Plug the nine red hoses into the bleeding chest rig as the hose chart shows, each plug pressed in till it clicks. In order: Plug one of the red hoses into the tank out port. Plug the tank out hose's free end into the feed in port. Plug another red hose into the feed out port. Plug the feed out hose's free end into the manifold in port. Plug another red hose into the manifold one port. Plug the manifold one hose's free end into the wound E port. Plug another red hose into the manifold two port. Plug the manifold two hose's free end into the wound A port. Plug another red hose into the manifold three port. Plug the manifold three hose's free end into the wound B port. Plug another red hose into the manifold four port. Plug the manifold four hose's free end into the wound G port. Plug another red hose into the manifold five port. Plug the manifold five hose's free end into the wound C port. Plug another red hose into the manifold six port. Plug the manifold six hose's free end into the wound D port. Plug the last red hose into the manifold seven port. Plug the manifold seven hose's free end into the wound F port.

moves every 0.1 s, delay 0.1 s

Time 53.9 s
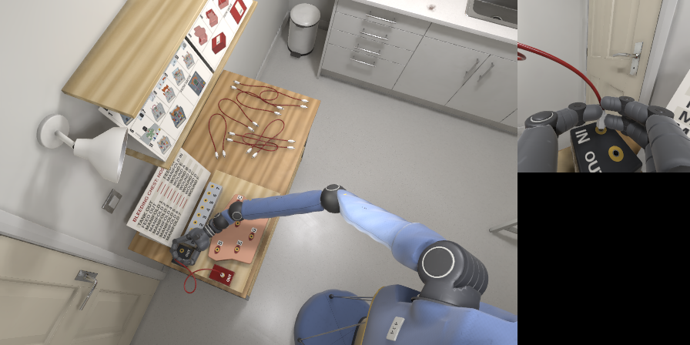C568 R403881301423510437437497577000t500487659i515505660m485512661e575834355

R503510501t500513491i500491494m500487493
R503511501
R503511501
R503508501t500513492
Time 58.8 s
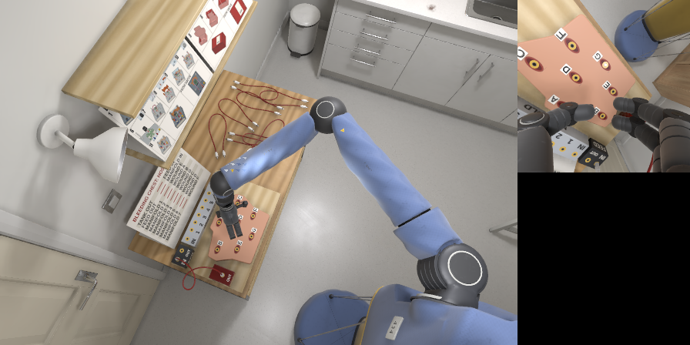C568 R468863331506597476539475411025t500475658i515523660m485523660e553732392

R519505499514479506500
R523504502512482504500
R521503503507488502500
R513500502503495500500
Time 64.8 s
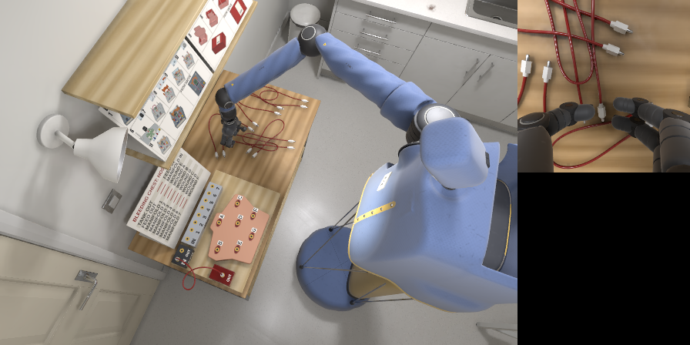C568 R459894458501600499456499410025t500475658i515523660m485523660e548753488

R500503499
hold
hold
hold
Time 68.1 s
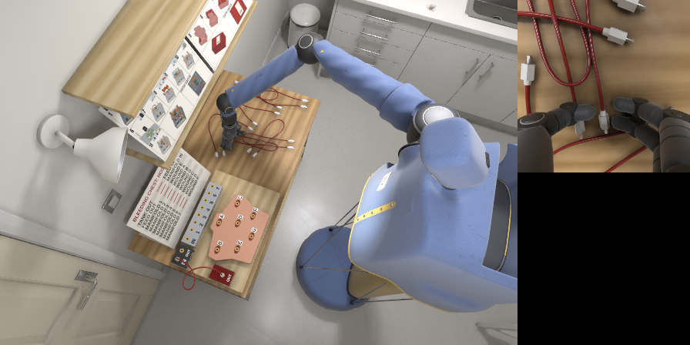C568 R459904459499600500454500411025t500475659i515523660m485523660e548759485

hold
Rt500505500i500496500m500495500
R501499499
Rt500505499i500496500m500495500
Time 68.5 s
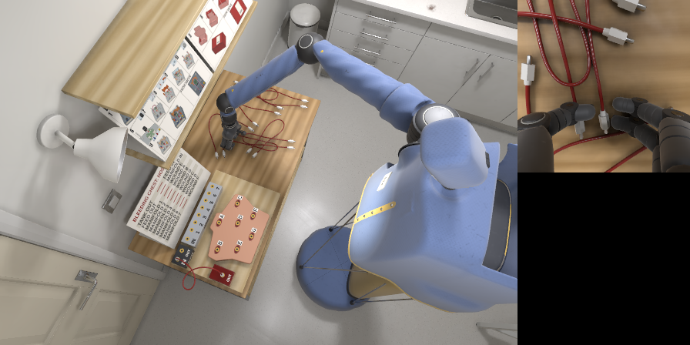C568 R459904459499600500454500411021t500477659i515521660m485521660e548759485

Rt500504499i500496500m500495500
Rt500503500i500496500m500495500
Rt500503500i500496500m500495500
Rt500503500i500496500m500495500
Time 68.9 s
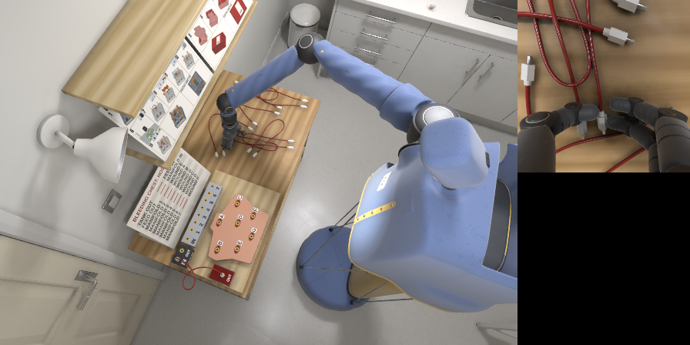C568 R459904460499600500454500411012t500482659i515516660m485515660e548760485

Rt500504500i500496500m500499500
Rt500499500i500496501m500501500
Ri500496501
Ri500495500
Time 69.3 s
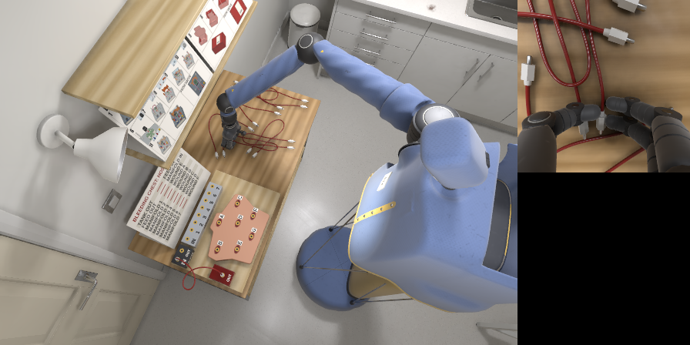C568 R459904459499600500454500411007t500484659i515512660m485513660e548759485

Ri500494500
Rt500499500i500494500
Ri500495500
Rt500504499i500499499m500497499
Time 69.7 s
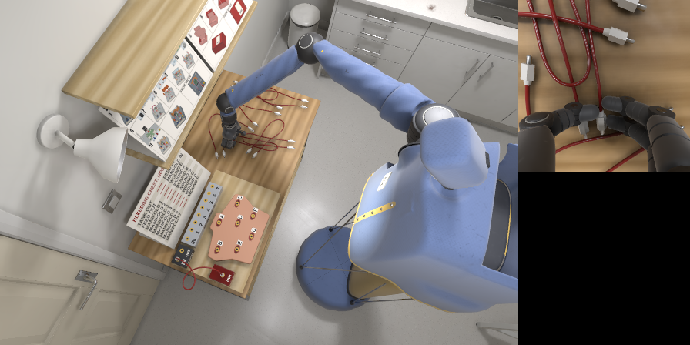C568 R459904459499600500454500411006t500481659i515506661m485514660e548760485

Rt500505499i500499498
hold
Rt500504499m500497499
hold
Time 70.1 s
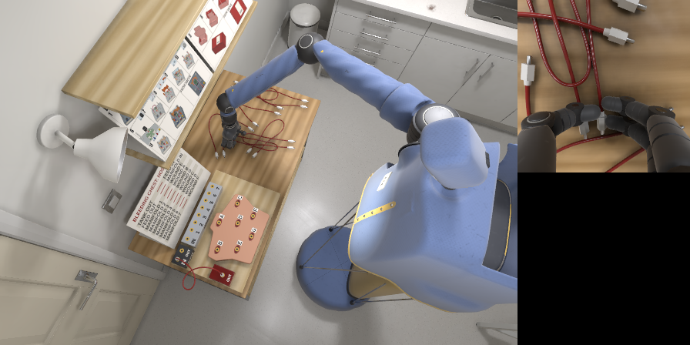C568 R459904459499600500454500411003t500484658i515506660m485513660e548760485

hold
hold
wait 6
R501497499
R501495499
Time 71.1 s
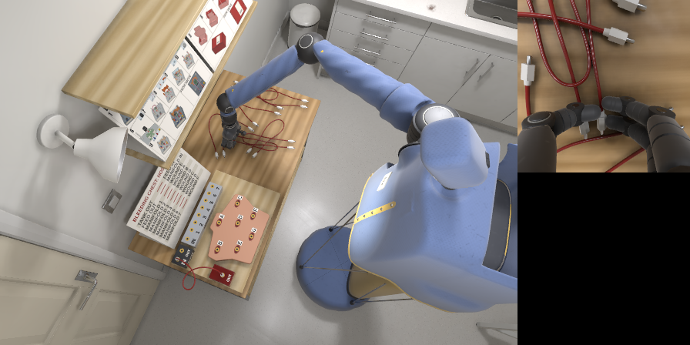C568 R459904459499600500454500411003t500484659i515506660m485513660e548760485

R500492499m500497499
R500491499i500497499m500497499
R500490499
R501490498t500503498i500497498
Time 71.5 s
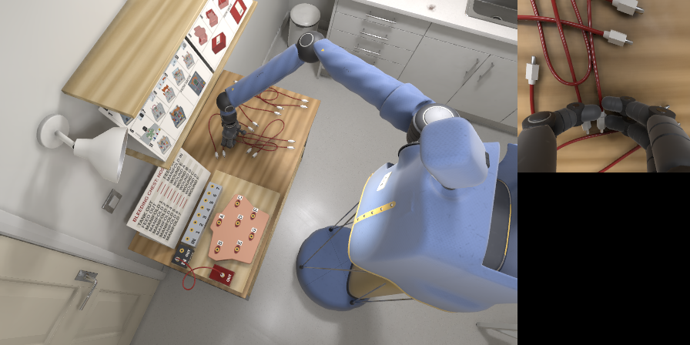C568 R459902460499600500454500411002t500484659i515506660m485512660e548758486

R501493498t500504498m500497499
hold
hold
R500496499
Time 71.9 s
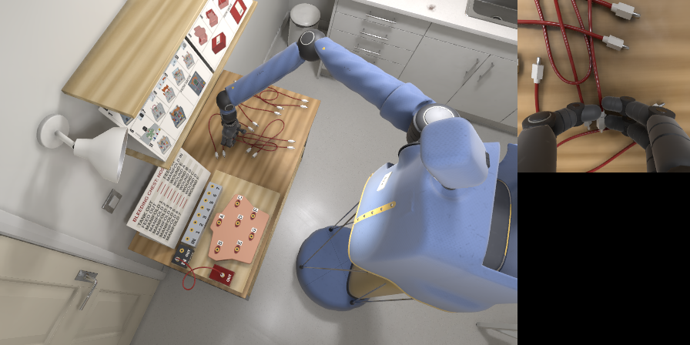C568 R459900459499600500454500411002t500485658i515506660m485512660e549757487

R501493499
R503487498
R507482497
R517479492501501499500
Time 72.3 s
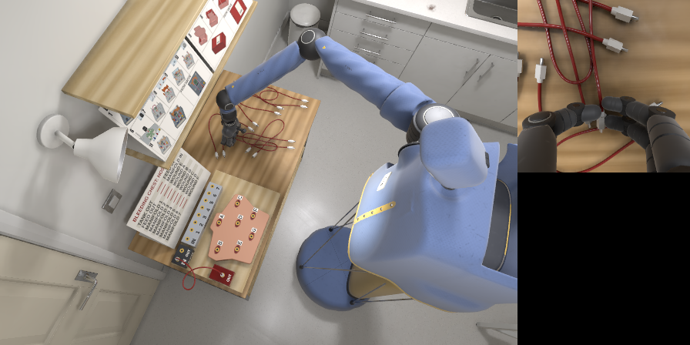C568 R459897459499600500454500411002t500485658i515506660m485512660e549756488

R527478487e512488511
R528468483502502497500i500496498e509483509
R525457482503504496500e502479505
R516449481503505495500e496475501
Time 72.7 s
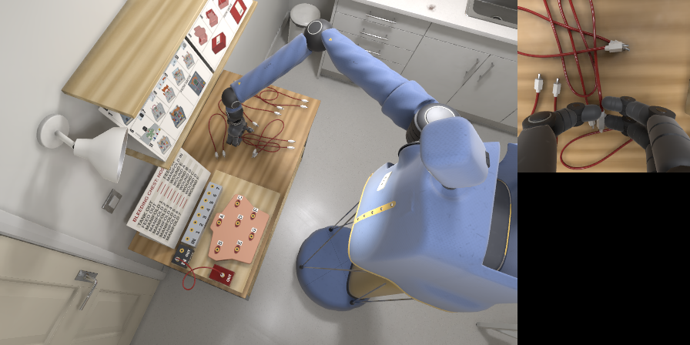C568 R469887455501600502453502412002t500485658i515506661m485512660e555749493

R509445484502506494500e491475497
R506443486499507494500e493475498
R505442488497506494500m500497499e498474500
R505442490495504496500t500504498i500496498
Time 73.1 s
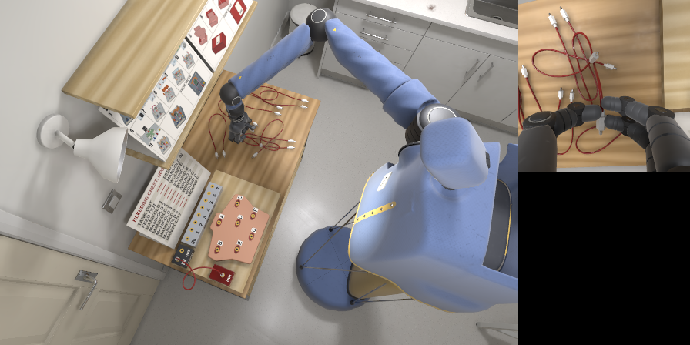C568 R474864448507600504445507417001t500485658i515505660m485512660e555737494

R505442490494503497500t500505498m500496499
R506442490495501497500i500495497m500496498e508475506
R506441490495499498500t500506497m500495498e507473503
R505441489495498498500i500494497e508472503
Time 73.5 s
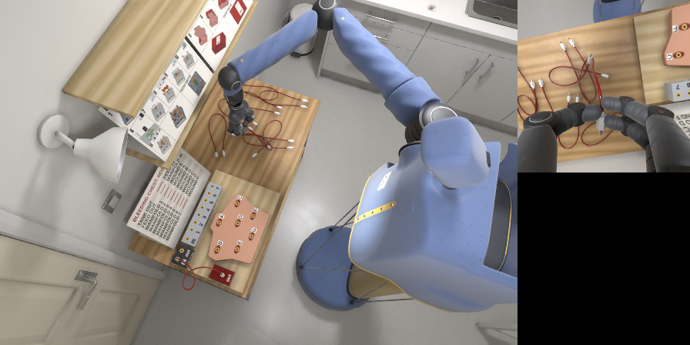C568 R477839444510599497442503418000t500486659i515505661m485512660e559726497

R505442489496497498500t500507496m500494497e507467501
R503440490497497499500i500494496e505457497
R503440491499496499500t500508496i500494496m500493497e503451493
R503440491500495499500i500493495e501449489
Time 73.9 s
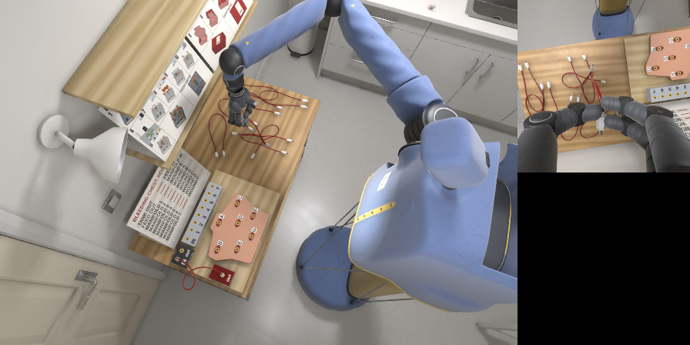C568 R479814440511599492446499416000t500486659i515504661m485512660e563710498

R502440490500495498500t500509495m500492496e501447486
R501440491500495498500i500492495e502447484
R501442493500496499500t500510494m500491496e503448482
R501452495501498499500e505451481
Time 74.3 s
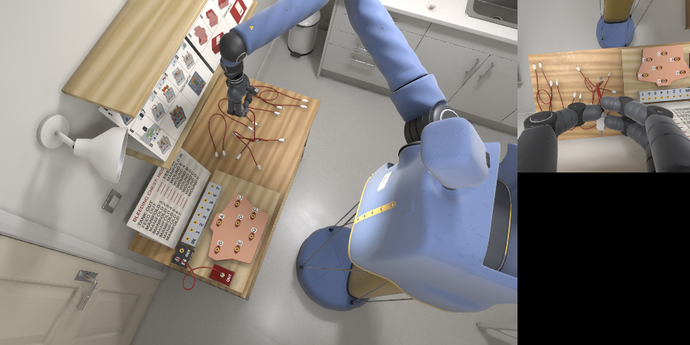C568 R480792438512599493451500413000t500486659i515504661m485512660e565687492

R500462497501499499500t500511493i500491494m500490495e504455480
R500475498500499499500e503468485
R500486498e501483491
R500494499t500512493i500490494m500489495e500494496
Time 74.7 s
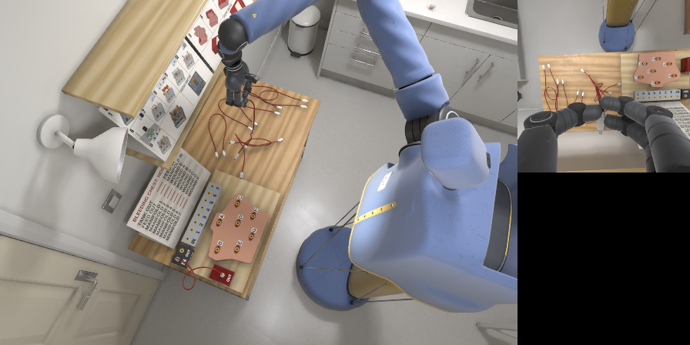C568 R481773436513599494454501411000t500486659i515504661m485511660e568668485

Re499499499
hold
Rt500513492i500490493m500488494
hold
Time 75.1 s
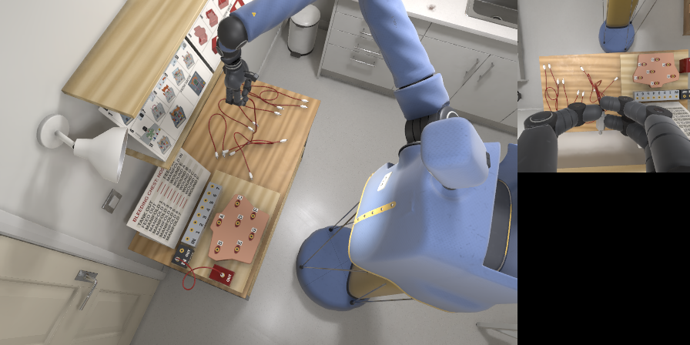C568 R480772437513599494454500411000t500486659i515503661m485511661e568665484

hold
R501498497
hold
hold
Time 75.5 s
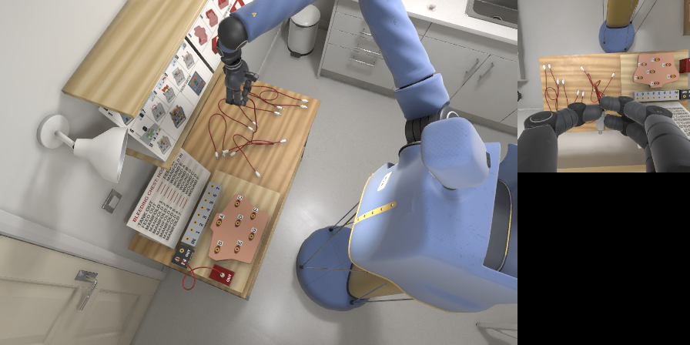C568 R481772436513599494454500411000t500486659i515503661m485511661e568665484

hold
R501499496e499498498
R502498493e499493495
R502497489e499488491
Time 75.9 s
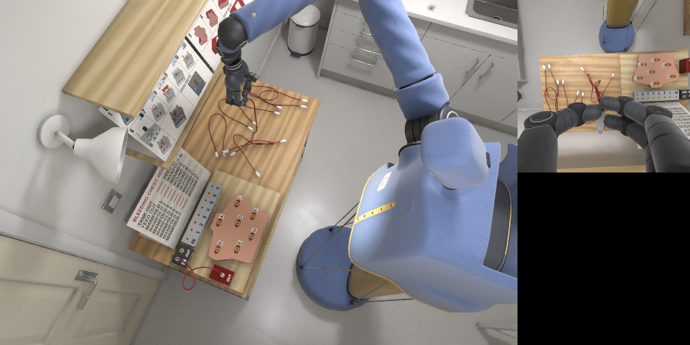C568 R480772436513599494454500411000t500486659i515503661m485511661e568665483

R503495485e500483488
R504490481499501499500e500481487
R504485479e498485488
R502477481499501497500e494486486
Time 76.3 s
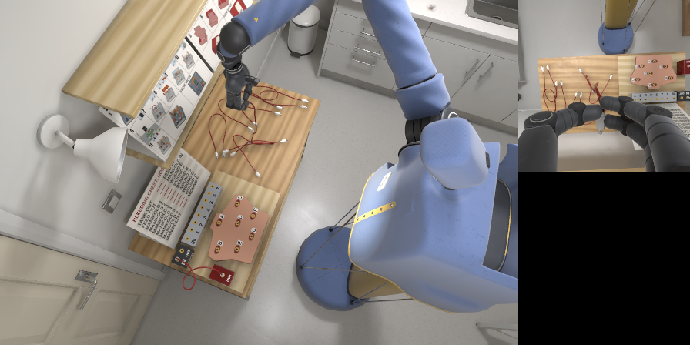C568 R481770430513599494454500411000t500486659i515503661m485511661e568657478

R500471483500501495500e492477476
R500471482501501497500e496470472
R503475479502499500500e501477480
R505482477501498502500e504491494
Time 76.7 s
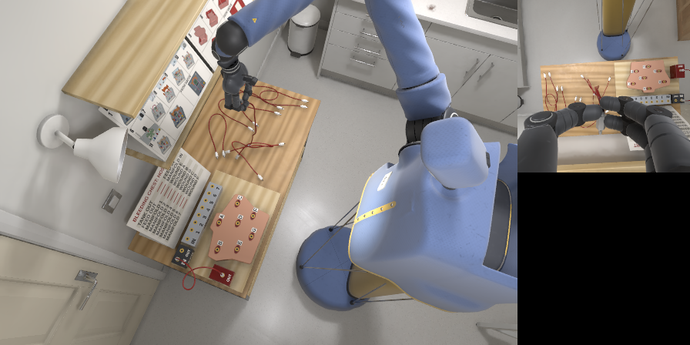C568 R482760423517598494453503412000t500486659i515503661m485511661e567646469

R504490478499499504500e504499502
R501495483499500503500
R499496487
hold
